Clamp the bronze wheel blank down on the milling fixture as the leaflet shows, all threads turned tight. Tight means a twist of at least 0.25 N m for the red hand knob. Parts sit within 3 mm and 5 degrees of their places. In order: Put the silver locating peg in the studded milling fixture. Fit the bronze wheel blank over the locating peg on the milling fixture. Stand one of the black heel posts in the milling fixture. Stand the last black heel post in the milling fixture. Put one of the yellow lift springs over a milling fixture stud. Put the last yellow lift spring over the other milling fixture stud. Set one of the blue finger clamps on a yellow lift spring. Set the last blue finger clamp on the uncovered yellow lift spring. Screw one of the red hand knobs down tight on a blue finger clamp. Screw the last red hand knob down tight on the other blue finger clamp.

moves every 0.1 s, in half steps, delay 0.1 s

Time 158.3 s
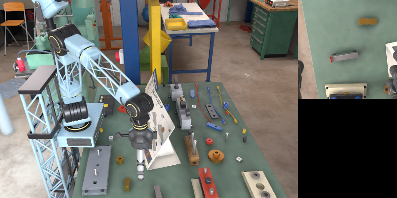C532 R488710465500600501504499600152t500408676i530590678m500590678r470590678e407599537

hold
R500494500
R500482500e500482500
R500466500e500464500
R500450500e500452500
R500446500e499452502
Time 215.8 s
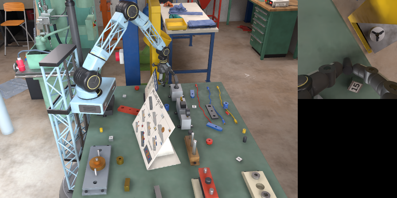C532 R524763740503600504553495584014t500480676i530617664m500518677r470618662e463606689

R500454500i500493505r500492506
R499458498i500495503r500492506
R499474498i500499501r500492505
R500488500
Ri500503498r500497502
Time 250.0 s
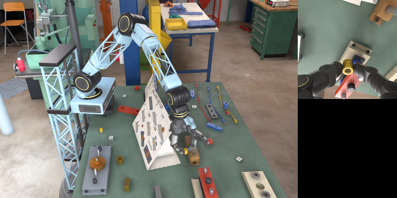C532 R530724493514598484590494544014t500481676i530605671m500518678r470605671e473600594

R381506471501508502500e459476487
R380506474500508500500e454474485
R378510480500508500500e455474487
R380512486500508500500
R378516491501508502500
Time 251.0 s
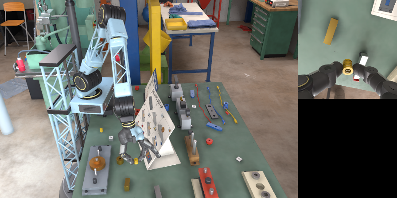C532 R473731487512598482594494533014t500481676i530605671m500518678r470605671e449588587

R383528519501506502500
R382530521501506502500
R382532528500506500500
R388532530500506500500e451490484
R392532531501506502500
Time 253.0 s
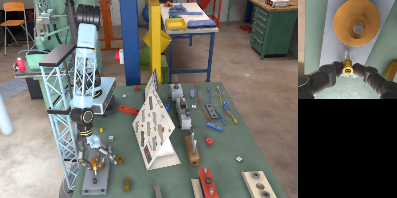C532 R425751499511598481597494525014t500481676i530605671m500518678r470605671e427586573

hold
hold
hold
hold
R500512500
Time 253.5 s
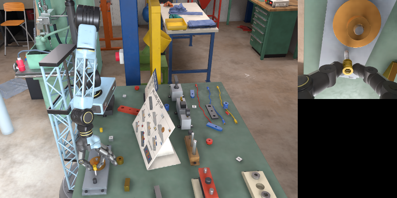C532 R425752499511598481597494526014t500481676i530605671m500518678r470605671e427586573

R500524500
R500532500
R500530500
R501530502e499516473
R500530500
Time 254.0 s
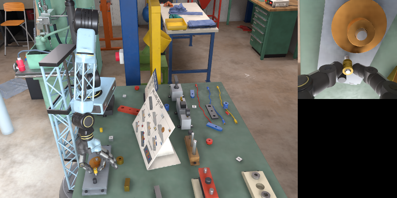C532 R425759499511598481597494525014t500481676i530605671m500518678r470605671e426589567

R500524500
R500514500
hold
R500500500
hold
hold
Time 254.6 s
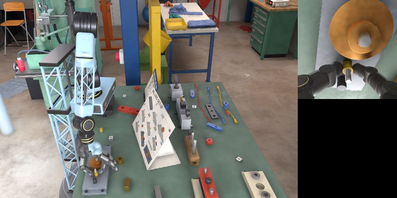C532 R425762499511598481597494526014t500481676i530605671m500518678r470605671e425591564

Rt500502499m500497499
R500498500t500501500m500499500
R500496500t500499500m500501500
R500490500t500499500
R500472500t500498500m500501500
R501450502m500501500
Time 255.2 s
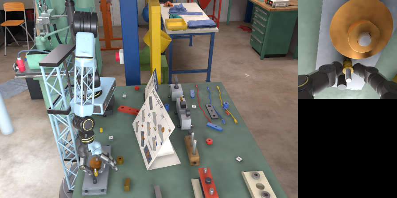C532 R425761499511598481597494525017t500479676i530605671m500520678r470605671e426590566

R509428507500498500500t500495500i500501499m500505500r500501499
R521418516500494500500t500493500i500510493m500506500r500510494
R548424532501486502500i500514490m500504500r500513492
R571440549501480502500i500514490m500502500r500513491
R591466558501474502500i500510492r500510492
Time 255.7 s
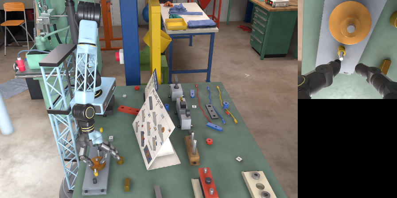C532 R431743503512598482595494532029t500473676i530615664m500525678r470615665e428581586

R595486561500474500500i500507495r500507494e515486552
R590500561500476500500r500505496
R581504558500480500500
R556508543500486500500r500501499
R532514529
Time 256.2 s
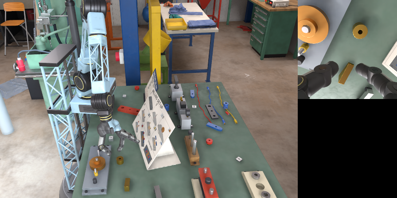C532 R453741518514598484587496550030t500472676i530624657m500525678r470625657e431578596

R513512512
Rr500503497
hold
hold
hold
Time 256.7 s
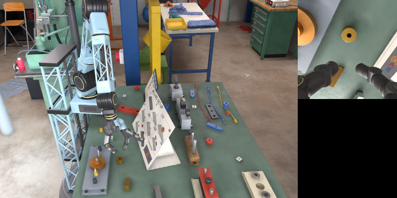C532 R455742520515598484586495551030t500472676i530624657m500525678r470622659e432579595

B497500500
B489500500
B477500500
B463500499
B452500499
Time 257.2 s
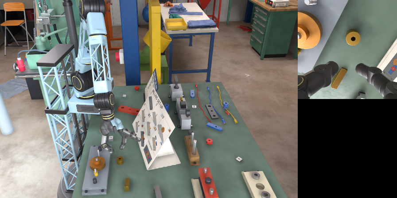C532 R448742521515598484586495551030t500472676i530624657m500525678r470622659e424579596

B442500499
B436500499
B431500499
B430500499
B430500499
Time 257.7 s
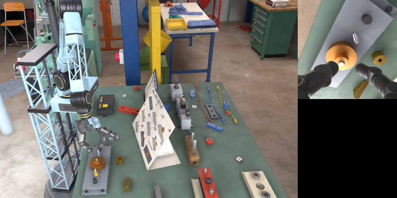C532 R416742525515598484586495551030t500472676i530624657m500525678r470622659e392579600

B434500498
R502500499 B440500498
B449500499
B459500500
B471500500
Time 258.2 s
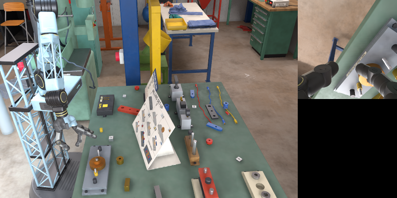C532 R387742529515598484586495550030t500472676i530624657m500525678r470622659e364579604

B484500500
hold
hold
hold
hold
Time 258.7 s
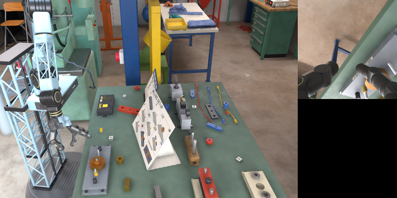C532 R384742530515598484586495550030t500472676i530624657m500525678r470622659e360579604

hold
hold
R510502520503500501500
R519504544
R533504571505500502500
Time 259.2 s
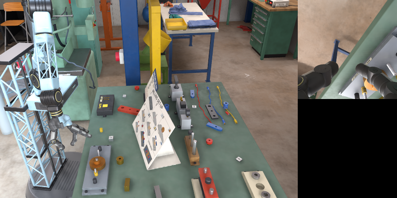C532 R385743533514598485586495550030t500472676i530624657m500525678r470622659e361578606

R539504588508502504500
R547502598508502504500e500490547
R549500603508502504500e490488542
R551500603510500503500e491490540
R550500601510500505500e502494540
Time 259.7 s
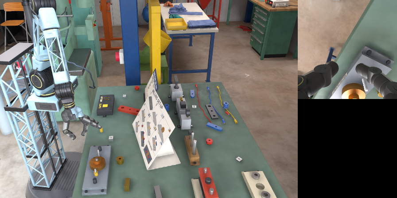C532 R398743560511599492587495549030t500472676i530624657m500525678r470622659e360576617

R553506602510502505500
R553510604510502505500
R553518602510502503500
R551526598510500503500
R547534591510500503500
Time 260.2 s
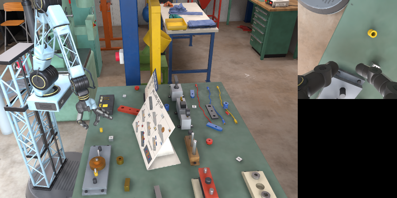C532 R409747582507600498588495547030t500472676i530624657m500525678r470622659e366576626

R541540581510500503500
R528542558507500502500
R516540532504500500500
R505526513
hold
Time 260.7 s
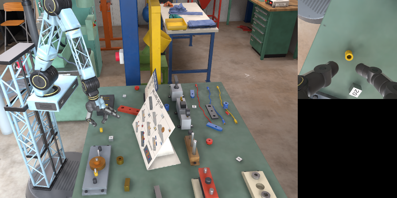C532 R415756596505600502588495547030t500472676i530624657m500525678r470622659e378581625

hold
hold
hold
R503524503
R505546507t500503500m500497500r500502498e547526472
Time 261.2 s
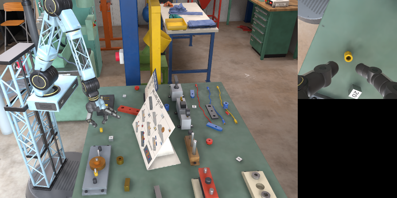C532 R415759596505600502588494547030t500472676i530624657m500525678r470622659e378581624

R506556504t500506500m500494500e553530463
R503546501
R498532501t500506500m500494500
R500522500t500506500m500494500
R502510499t500506500m500494500
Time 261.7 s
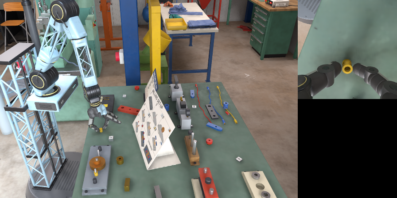C532 R416768596505600502588495547015t500479677i530624657m500518679r470621660e388587616

Rt500502499m500498499
Rt500504498i500498501m500493497r500502498
Ri500495505r500498502
Rt500505498i500493506m500492497r500496503
Ri500492506r500496504
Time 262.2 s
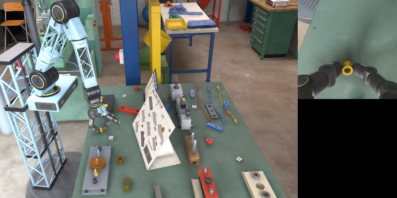C532 R416768596505600502588494547014t500480676i530620661m500517678r470619662e388588615

Ri500492506r500496503
Ri500493505r500495503
R500498500i500492505r500497502
R500492500
R500476500
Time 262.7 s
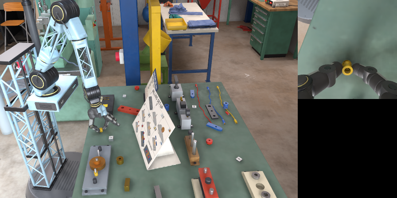C532 R416768596505600502588494547014t500480676i530608669m500517678r470609669e388587616

R498462501i500497502
R498456501
R498460501
R502476499
R502490499
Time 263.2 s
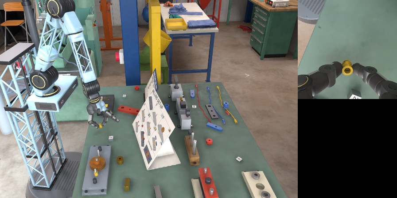C532 R416759596505600502588494547014t500480676i530605671m500517678r470609669e380582624

R500500500
hold
hold
hold
R503482484500502500500
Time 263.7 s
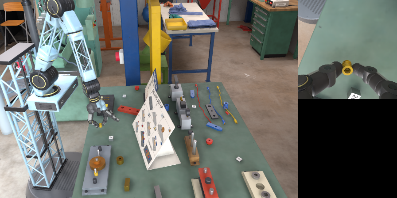C532 R416759596505600502588494547014t500480676i530605671m500517678r470609669e380582624

R506462466500504500500
R511444438500506500500
R514440416500508500500
R516442398500512500500
R515448392500514500500e497500486
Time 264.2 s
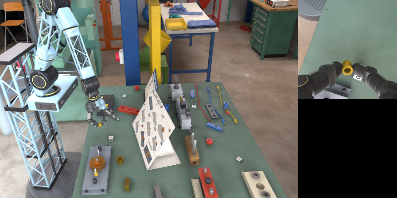C532 R419746581506600502591494542014t500480676i530605671m500517678r470609669e373579624

R515460386500514500500e515508477
R516472381500514500500
R514486377500514500500
R512496378498512501500
R511506385498510501500
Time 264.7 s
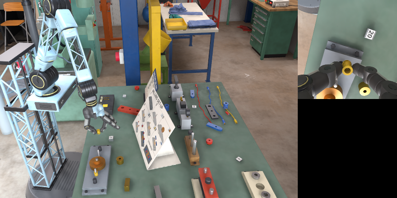C532 R422740551506600502595494531014t500480676i530605671m500517678r470609669e380583615

R510514396498510501500
R506524425
R505528456e529526470
R502518482e516514486
Re506504498
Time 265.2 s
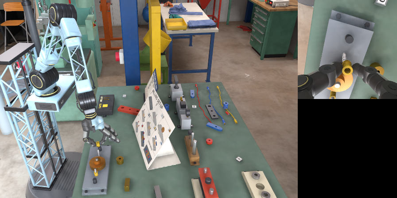C532 R424745534505600502596494527014t500480676i530605671m500517678r470609669e388590604

R500500500499502498500
R499500503
hold
R497506499
R496520495
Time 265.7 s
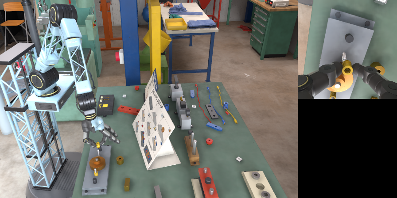C532 R424746534506600502596494526014t500480676i530605671m500517678r470609669e388590604

R495526493499500498500
R499522496
R498512501
R498510501
R500510500
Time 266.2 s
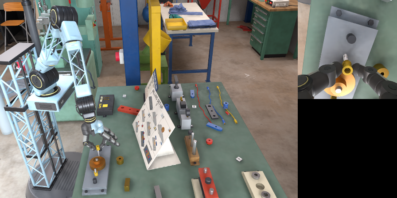C532 R423750534507600501596493526014t500480676i530605671m500517678r470609669e389592601

R500510500
R500508500
R500504500
hold
hold
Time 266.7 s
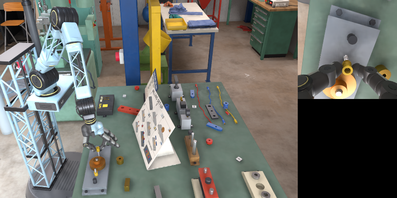C532 R423752534507600501596493526014t500480676i530605671m500517678r470609669e390593600

hold
R500512500
R500524500
R500532500
R500530500
R498530501
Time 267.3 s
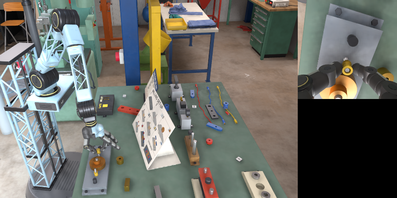C532 R423757534507600501596493526014t500480676i530605671m500517678r470609669e392596597

R500528500
R500524500
R500514500
hold
hold
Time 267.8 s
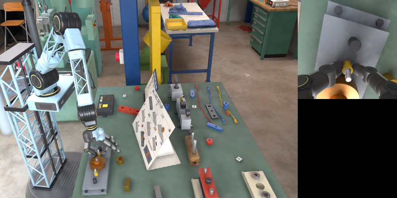C532 R423762534507600501596493526014t500480676i530605671m500517678r470609669e394598594

Rt500503499m500494498r500503498
R500498500t500501500m500498500r500501499
R500496500t500499500m500501500r500501500
R500490500
R500472500t500499500r500501499e498488522
R499452503t500499500m500501500r500500501e487478535
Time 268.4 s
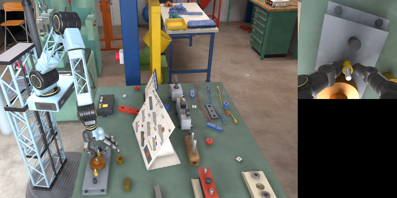C532 R423759533507600501596493526017t500479676i530605671m500519679r470609669e393597596

R490436514t500497500m500503500r500501500
R475434531t500493500i500506496m500507500r500505497
R455448557i500513491r500509493
R437468579t500496500i500515490r500508494
R430482581i500512491
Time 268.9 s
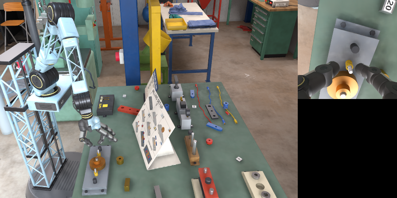C532 R416747544507600501596493526030t500473676i530616664m500526679r470615665e381586608

R430488571i500508494m500500499r500505496
R448500549r500505495
R466508530i500503497r500505495
R485510512r500505496
Rr500505496
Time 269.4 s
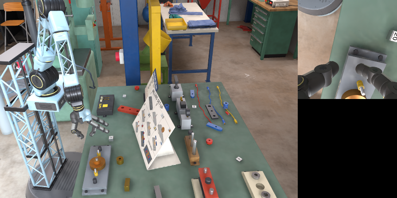C532 R404746555507600501596493526030t500472676i530624657m500525678r470619662e372581613

hold
Rr500505496
hold
B503500500
B513500500
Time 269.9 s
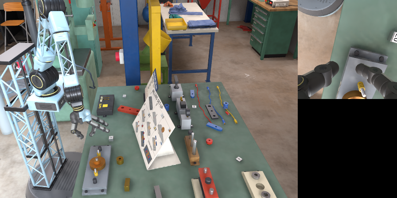C532 R404746555507600501596493526030t500472676i530624657m500525678r470623658e373581612

B528500499
B544500499
B555500499
B562500500
B565500499
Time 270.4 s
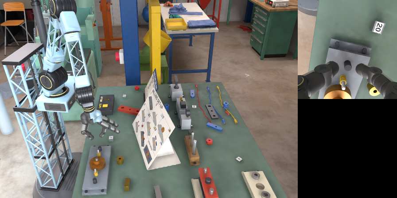C532 R425746552507600501596493526030t500472676i530624657m500525678r470623658e394581609

B564500499
B558500499
B548500500
B535500500
B519500500
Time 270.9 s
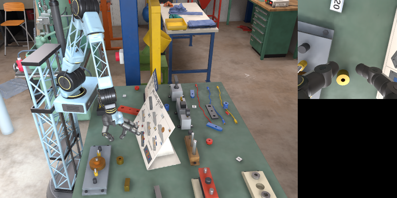C532 R453747547507600501596493525030t500472676i530624657m500525678r470623658e420581605

hold
hold
hold
hold
Rt500499500m500501501
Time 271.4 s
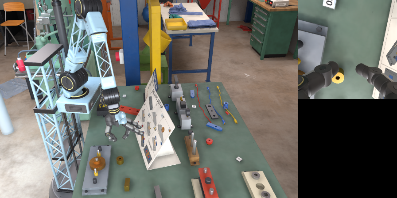C532 R453746547507600501596493525030t500472676i530624657m500525678r470623658e422581605

Rt500489504i500495505m500511504r500496503
Rt500467506i500484512m500532506r500489509
Rt500446502i500473518m500545503r500479514
Rt500449497i500472516m500544498r500474514
Rt500462494i500480510m500537494
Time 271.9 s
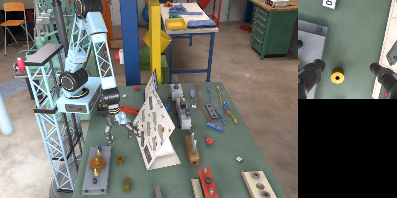C532 R453746547507600501596493525128t500422680i530597675m500574682r470597677e421581605

Rm500522495
Rt500490497i500496502m500512497r500497500
hold
R502494499500498500500t500500499i500497500m500499499r500498500
R511476500500490500500t500505499i500494500m500494500r500495500
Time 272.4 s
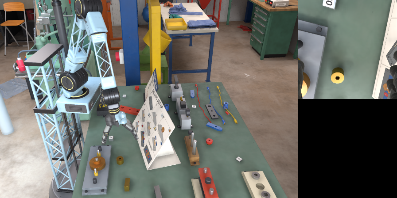C532 R453746547507600501596493526152t500409677i530590678m500590678r470590678e421581605

R520452503498480501500t500508499i500491500m500491500r500492500
R535428508498470501500t500509499i500490500m500490500r500490500
R547412512496462501500t500510500i500490500m500490500r500490500
R558404517496456501500t500509500i500490500m500490500r500489500
R565402520498454501500t500507500i500490500m500490500r500489500
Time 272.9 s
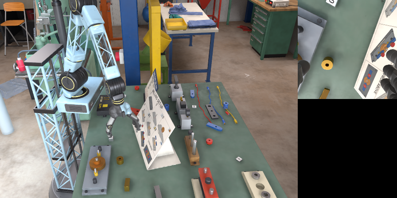C532 R462729550506600501586494551129t500422676i530574678m500574678r470575678e411576614

R570404527498452501500t500506500i500489500m500489500r500489500
R575410534498452501500t500506500i500489500m500489500r500489500
R578418543498450501500t500507500i500489500m500489500r500489500
R580424549498450501500t500508500i500489500m500489500r500489500
R585434556498450501500t500509499i500489500m500489500r500489500
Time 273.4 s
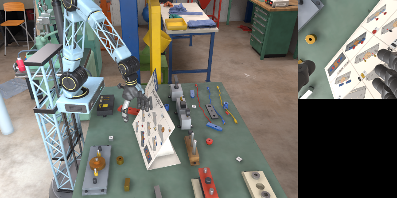C532 R482705560505600501554497584101t500432677i530556678m500556678r470556678e403573620

R586442564498450501500t500509500i500489500m500489500r500488500
R588452570498448501500t500510500i500488500m500489500r500488500
R588462574498448501500t500510500i500488500m500488500r500488500
R586472581498448501500t500511500i500488500m500488500r500488500
R585480585497446499500t500510500i500488500m500488500r500488500
